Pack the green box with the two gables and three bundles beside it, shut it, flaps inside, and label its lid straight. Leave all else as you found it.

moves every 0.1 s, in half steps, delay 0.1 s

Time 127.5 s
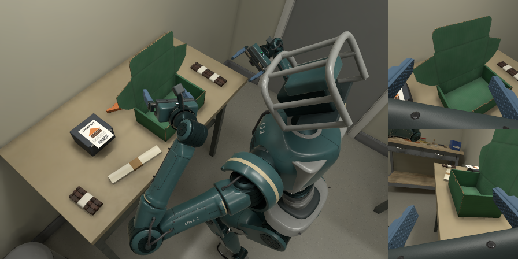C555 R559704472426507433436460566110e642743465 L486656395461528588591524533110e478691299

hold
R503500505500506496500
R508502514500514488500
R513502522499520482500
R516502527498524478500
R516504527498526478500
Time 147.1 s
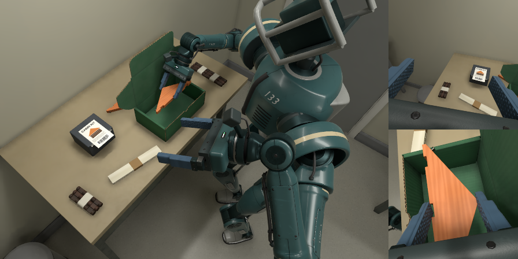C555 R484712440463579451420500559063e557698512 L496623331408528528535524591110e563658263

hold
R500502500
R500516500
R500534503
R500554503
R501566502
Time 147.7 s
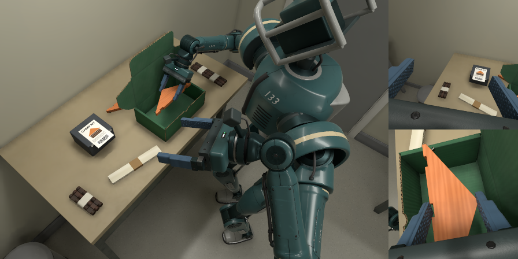C555 R484717440463579451420500559063e560699511 L496623331408528528535524591110e563658263

R501572502
R500572500
R500564500
R500554500
R501542502
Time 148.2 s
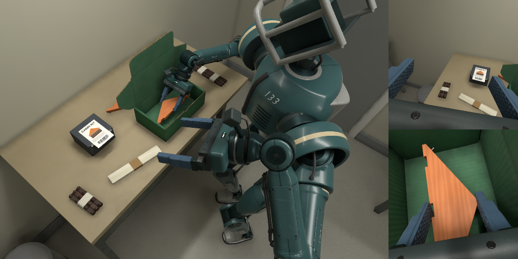C555 R484733440463579450420500559063e566703508 L496623331408528528535524591110e563658263

R500530500500500500517
R500516500
hold
hold
hold
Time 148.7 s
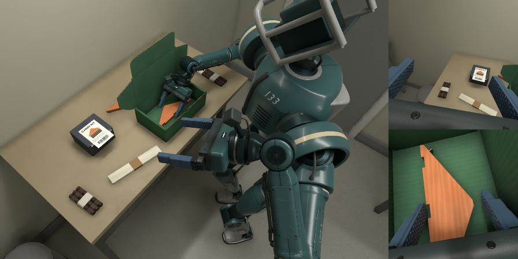C555 R484740440463579450420500559080e568705507 L496622331408528528535524591110e563658263

hold
R503484503
R504460505
R504436505
R506424508e486480517
R516422516500498500500e497474521
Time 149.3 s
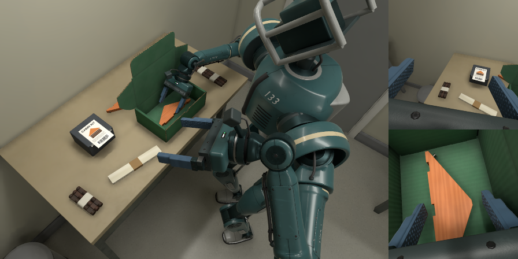C555 R484732441463579451420500559080e566702509 L496623331408528528535524591110e563658263

R526428528498496501500e516468526
R543450545496496501500e555472519
R559470561496496501500e590484505
R566484570497494503500e608494485
R566490573497494503500
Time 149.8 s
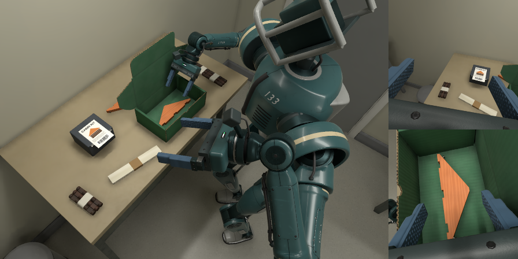C555 R494716451464577448418500558080e577696514 L496623331408528528535524591110e563658263

R567496574497494503500
R569500576498494501500
R567502577497494500500
R565504578497494500500
R563506578500496500500e551506458
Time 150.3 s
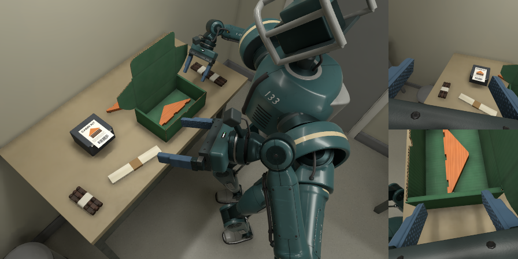C555 R511715471465575444415500553080e602695505 L496622331408528528535524591110e563658263

R559506571e535516458
R542496541505506496500e525510471
R521484506508514494500
R511476485508514494500
R509474477505510496500
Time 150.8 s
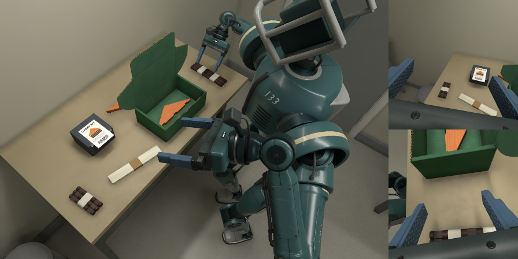C555 R524713484464577447417500556080e612696497 L496622332408528528535524591110e563658263

R507484484
hold
hold
hold
B500500498
B500502493
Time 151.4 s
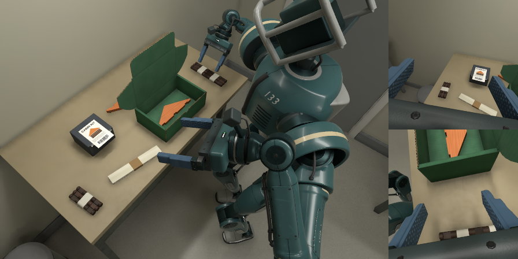C555 R525710481464579450419500559080e613695496 L496622331408528528535524591110e563658263

B501504485
B501507477
B502509469
B502510462
B502512455
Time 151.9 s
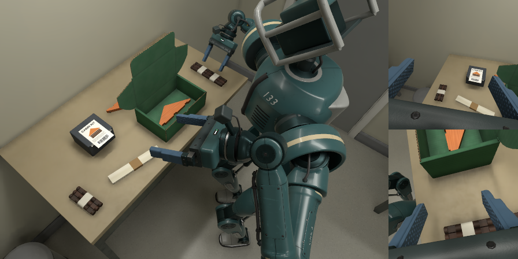C555 R532710483460579453424500565080e622695489 L491622336411528535542524588110e550658263

B503514448
B504516442
B504517437
B504519432
B504520427
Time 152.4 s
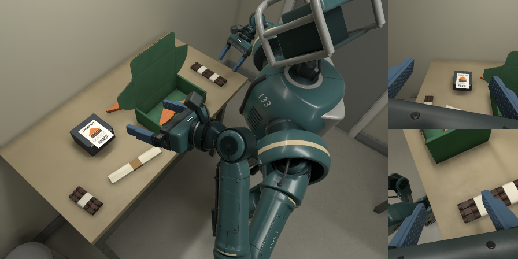C555 R548710484452579462438500578080e637695475 L480623348419528551557524578110e527658264

B505521423
B505521421
B505522417
B505522416
B505523416
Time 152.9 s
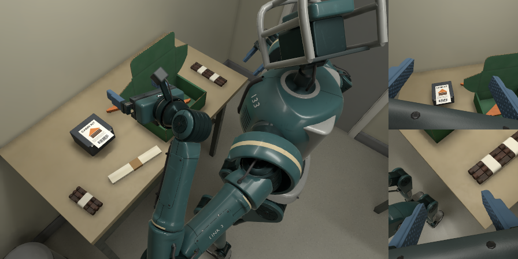C555 R573710481443579477463500593080e656695447 L469623369437528572578524559110e490658276

B505523416
B505523417
B506522417
B505521421
B505521424
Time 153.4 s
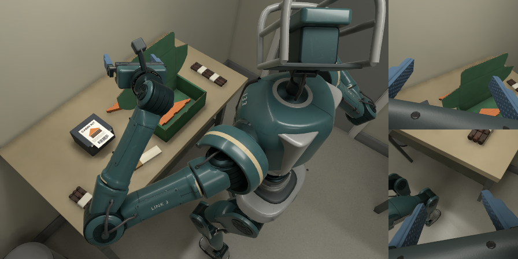C555 R600710467438579498496500600080e667695404 L465623398465528589593524529110e450658305

R500500500 B504520427
B504519431
B504517436
B504516442
B503514448
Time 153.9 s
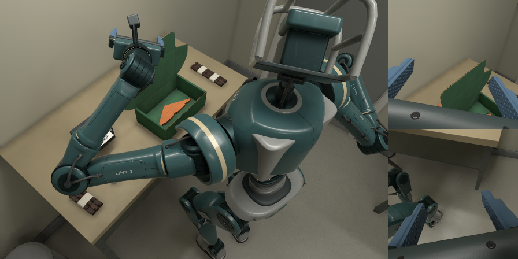C555 R615710453439579513520500598080e666695379 L467623418487528595597524506110e433658328

B502512455
B502510462
B502508470
B501506477
B500504485
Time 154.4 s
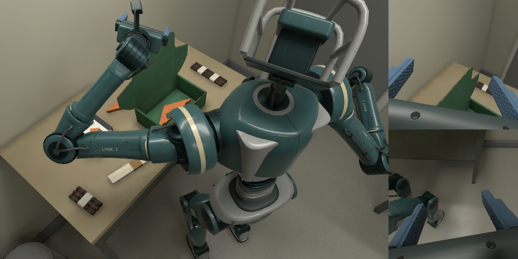C555 R624710442442579522536500593080e661695361 L472623431502528596597524491110e424658347

B500502492
hold
hold
hold
hold
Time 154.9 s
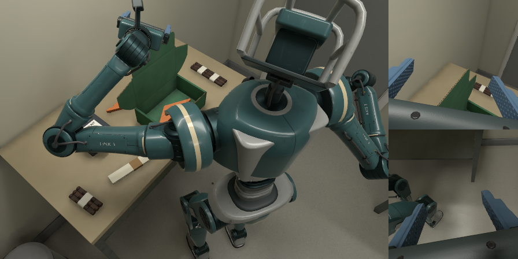C555 R625710439443579524538500592080e660695358 L473623433505528596596524488110e423658351

E504500
E519501
E546501
E578502
E609503
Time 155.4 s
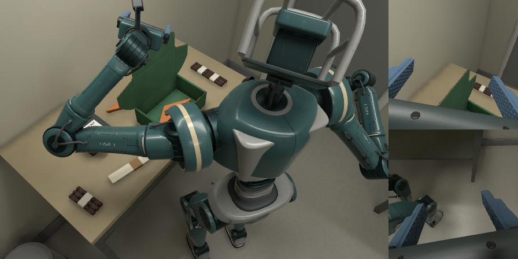C555 R625710439443579524538500592080e660695358 L473623433505528596596524488110e423658351

E634503
E650503
E657503
E654504
E640503
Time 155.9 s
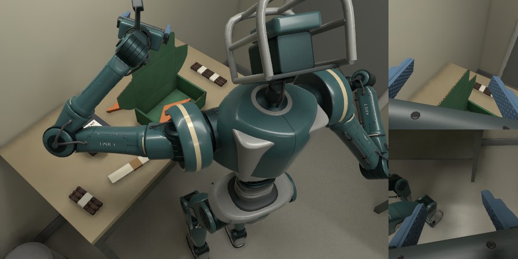C555 R625710439443579524538500592080e660695358 L473623433505528596596524488110e423658351

E616503
E585502
E550501
hold
hold
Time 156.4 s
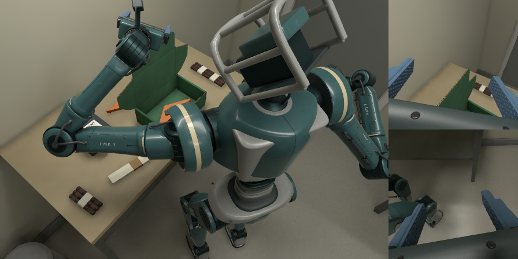C555 R625710439443579524538500592080e660695358 L473623433505528596596524488110e423658351

hold
hold
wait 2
L500514497497512500460
L499528496496524498460
L498536491494532499464
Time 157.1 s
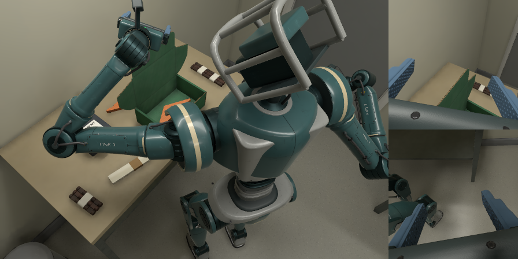C555 R625710440443579524538500592080e660695358 L473624432511530595596523482100e423660344

L501538492494534499500e509530446
L501538492494536499500
L500542490494536499500
L498550484493536500500
L499560478490534500500
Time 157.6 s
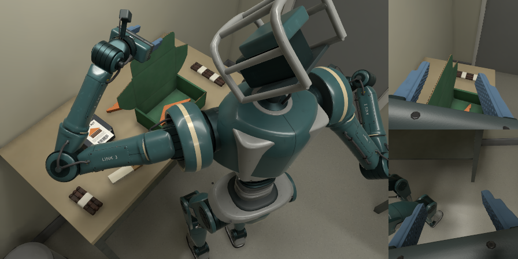C555 R625710439443579524538500592080e660695357 L473634430538533586586521454068e425669338

L498574471487534502500
L498588464485532504500
L494596459484526505500
L492600456483518508500
L491602454483512508500
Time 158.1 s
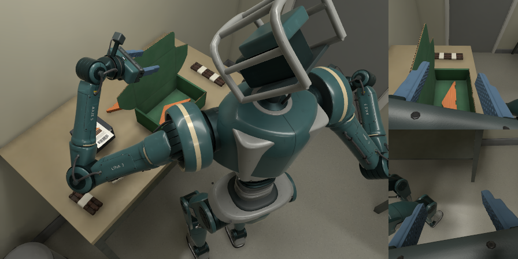C555 R625710439443579524538500592080e660695357 L472654422560543568569516429068e433688336

L486602455484506509500
L482602456484502509500
L479600456484500509500
L478598454483500510500
L477596452483500510500e551526454
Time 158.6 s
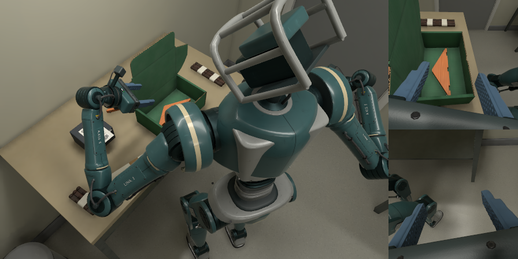C555 R625710439443579524538500592080e660695357 L468681410560556558564511424068e447702324

L475594446482500509500e550518450
L474590439483500510500e541494432
L473582430483500510500e537478422
L474572422483498510500e536466421
L478560414483498510500e543470428
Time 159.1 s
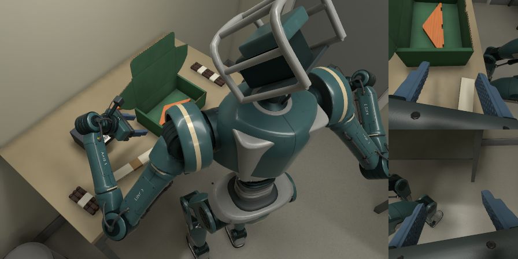C555 R625710439443579524538500592080e660695358 L460708393553570548564504423068e462702303

L482544413483498510500e547478442
L486532428487498510500e538474451
L490522447492498506500e523466458
L494512472494500502500e508476474
L498502491
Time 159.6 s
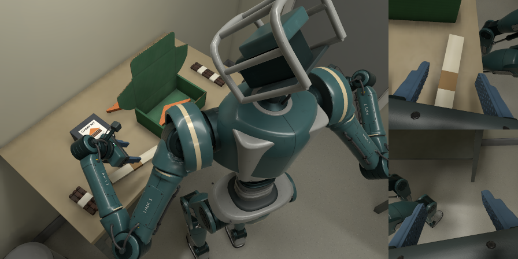C555 R625710439443579524538500592080e660695358 L456718374547578541565500424068e470695291

hold
hold
L502518503501500502494
L502540506
L503558508500500500500
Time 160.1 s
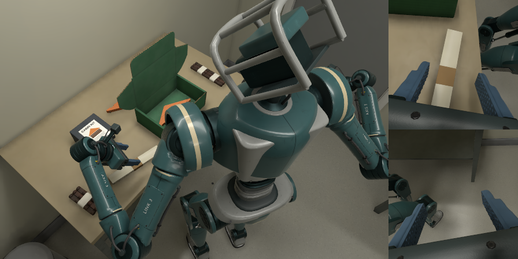C555 R625710439443579524538500592080e660695358 L456719374547579540565500424065e471695291

L505564506
L506558505
L506550505
L505542506
L504534505
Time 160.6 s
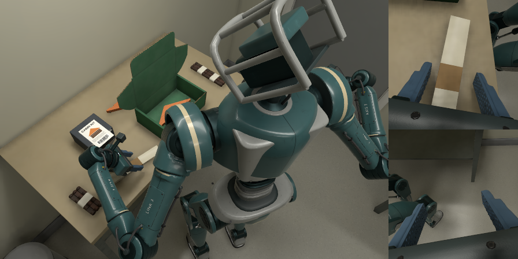C555 R625710439443579524538500592080e660695358 L457734376547579540565500424062e474698292

L504520502
hold
L500500500
L500500500500500500460
L500500500500500500460
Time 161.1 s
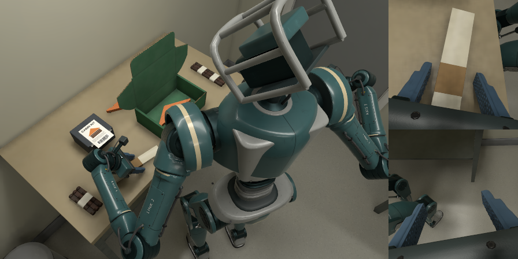C555 R625710439443579524538500592080e660695358 L458739377547579540565500424062e475699293

L500500500500500500460
L500500500500500500468
hold
hold
hold
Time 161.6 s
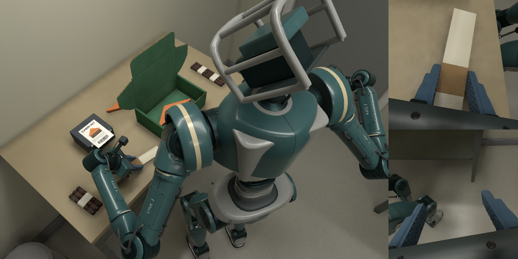C555 R625710439443579524538500592080e660695358 L458739377547579540565500424037e475699293

hold
L500486500
L500470500
L500458500
L500452500
L498456501
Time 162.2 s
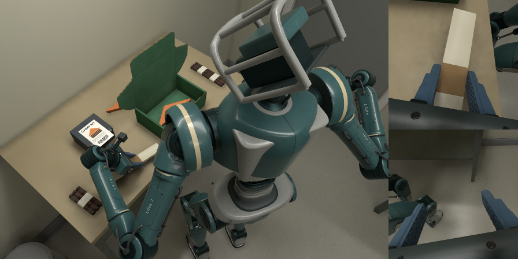C555 R625710439443579524538500592080e660695358 L458732377547579540565500424037e474698292

L498468501
L500484500
hold
L500498500
hold
L498496501
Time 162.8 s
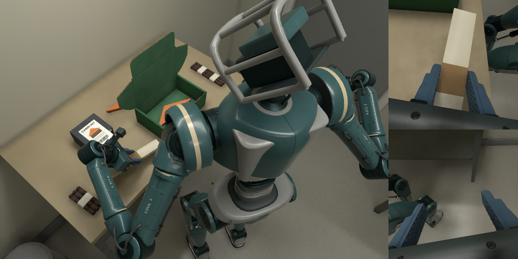C555 R625710439443579524538500592080e660695358 L458727377547579540565500424037e472697292

L497482510
L493462518500502500500
L483440520500506500500
L481428524500508500500
L506442548
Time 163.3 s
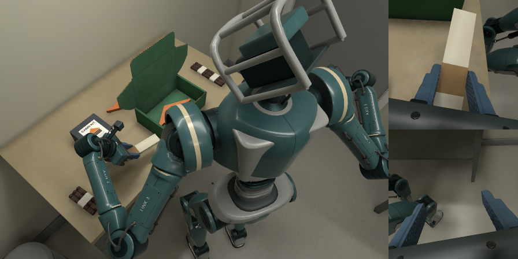C555 R625710439443579524538500592080e660695358 L456717380548579539563500422037e462694296

L540466573500498500500
L555484584500492500500
L556492588502490499500
L554496589502488499500
L554498592503488500500
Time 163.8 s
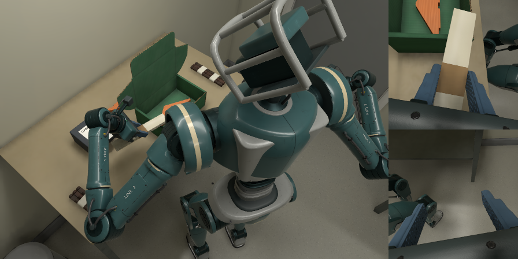C555 R625710439443579524538500592080e660695358 L465710398547579539565499424037e449691306

L550498587503488500500
L547498582502488499500
L543500580502488499500e477522590
L542500583502488499500e502558599
L544500585503488500500e515564606
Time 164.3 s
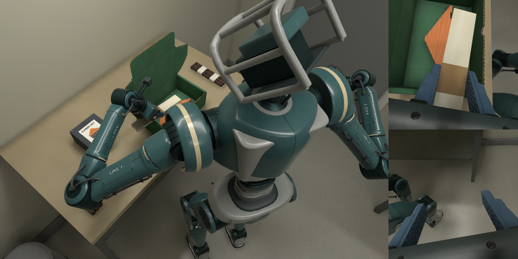C555 R625710439443579524538500592080e660695358 L477710420542579544573499431037e435687326

L545500586503488500500
L542498579502490499500
L532498563500492500500
L520500540
L510500517
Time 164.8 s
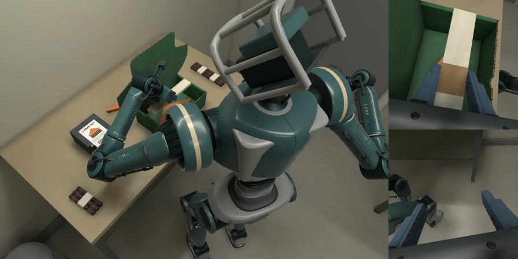C555 R625710439443579524538500592080e660695358 L488709441538579548579500439037e440700353

hold
hold
L496520498
L495542496
L498564497
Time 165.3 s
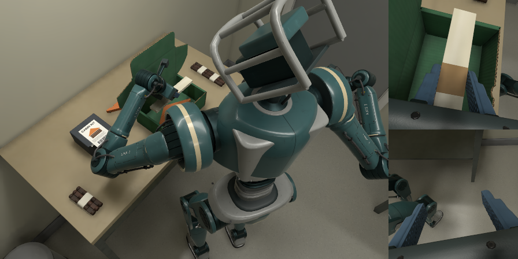C555 R625710439443579524538500592080e660695358 L489711443537579548579500439037e441701354

L499574498
L499576498
L499566498
L502552499
L502536499501502502517
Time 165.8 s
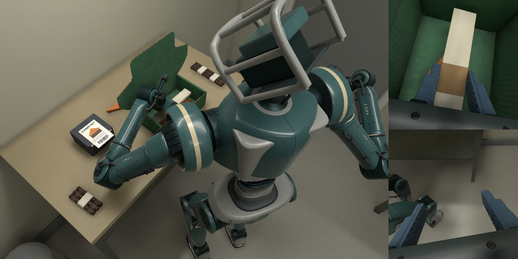C555 R625710439443579524538500592080e660695358 L488729443538579548579500439037e444705347

L500518500
L500506500500500500500
L500500500
hold
hold
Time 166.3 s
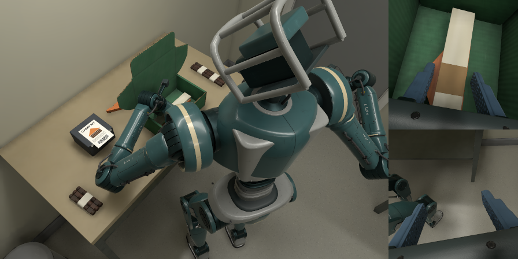C555 R625710439443579524538500592080e660695358 L488734443538579549579500439054e445706345

L499478498
L496456495
L491434492
L488424484500500500540e480478503
L480430463500504500500e474468479
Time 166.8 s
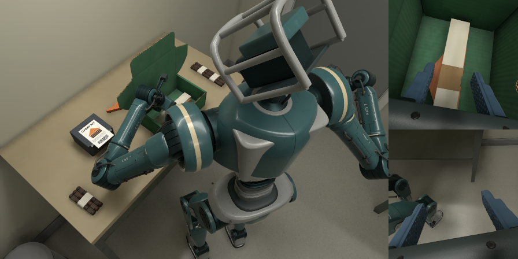C555 R625710439443579524538500592080e660695358 L487721441537579549579500439054e442702346

L469448438499508498500
L458464421499512498500
L454478412500514500500e469420398
L454484415500514500500e489432398
L454486419500512500500e516468408
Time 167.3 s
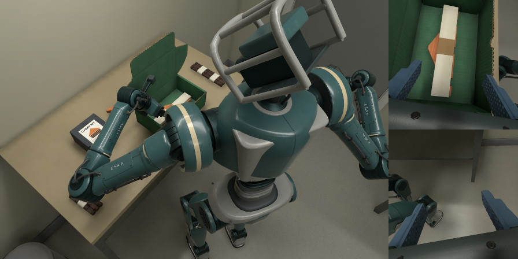C555 R625710439443579524538500592080e660695358 L477712422541579545573500432093e435689330

L445490424499512498500e537500420
L435494426499510498500e547518430
L421498432500508500500
L413502441502506499500
L407506463502504496500
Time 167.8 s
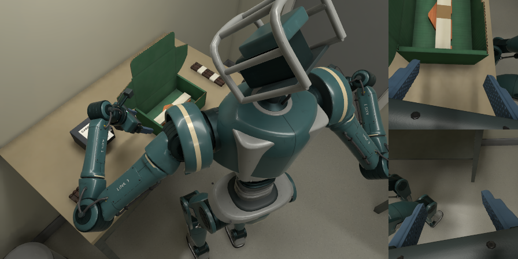C555 R625710439443579524538500592080e660695358 L458710402546578542566501425094e445688307

L400512483502498496500e495488496
L400518513502494496500
L407520540504488495500
L424522565505484494500
L438522581506484495500
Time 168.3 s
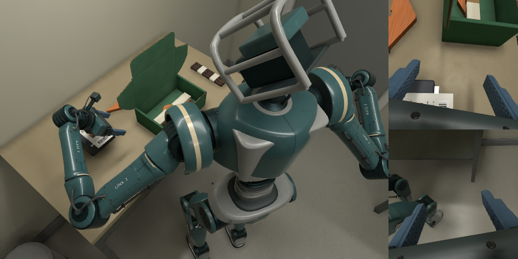C555 R625710439443579524538500592080e660695358 L434714407548574548571499430094e439684313

L458520594506484495500
L475518604506484495500
L495516606506486498500
L512512606503488500500
L532508599
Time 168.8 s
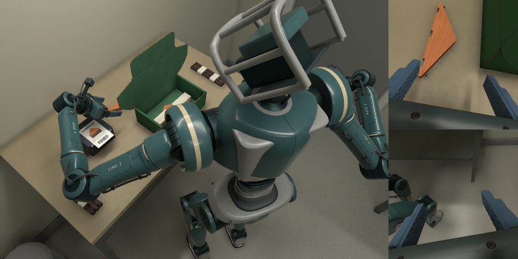C555 R625710439443579524538500592080e660695358 L428717431545570556578500438094e433684328

L547504592501500502500
L545502574500502503500
L535500554498502501500
L521500532
hold
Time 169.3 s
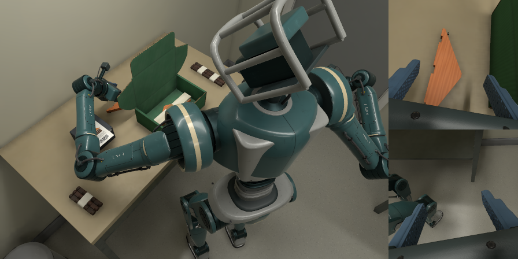C555 R625710439443579524538500592080e661695358 L438718451544571555578499438094e434691348

L504500502501500502500
hold
L500502500500500500494
L500514503
L503530508
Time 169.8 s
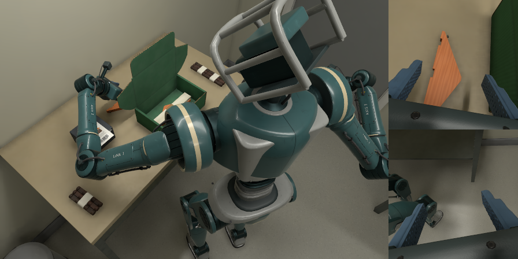C555 R625710439443579524538500592080e660695358 L438718451544571556578500438088e434692348

L508548511500502500500
L511558514e520528517
L508558514
L507550510
L506542508
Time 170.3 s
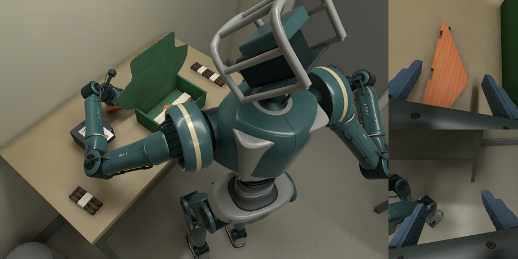C555 R625710439443579524538500592080e660695357 L440732454545571555578500437088e438697352

L506536508
L504524505
L501510502
hold
L500500500500502500460
